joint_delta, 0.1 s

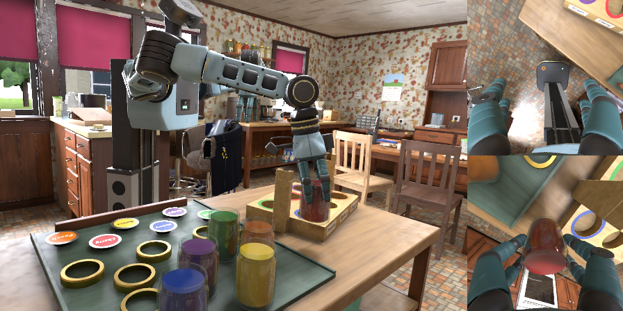R joints 109 54 -122 75 -77 64 99, 596 -382 141, 24 3 -97, -14 99 0, 51, tips 19 -33 131, 19 34 131, -19 35 131, -19 -35 131. L joints 104 43 -79 129 -70 99 -1, 320 101 258, 0 0 -100, 0 -100 0, 112, tips 19 66 131, 19 -66 131, -19 -66 131, -19 66 131. Torso joints 738. Base. Camera 587 -1066 340, -25 95 -19, 96 27 5

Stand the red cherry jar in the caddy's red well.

R525464499579479504619485t499521495i500471491m500468490r500532490 L500501500502499499501500 B500500500
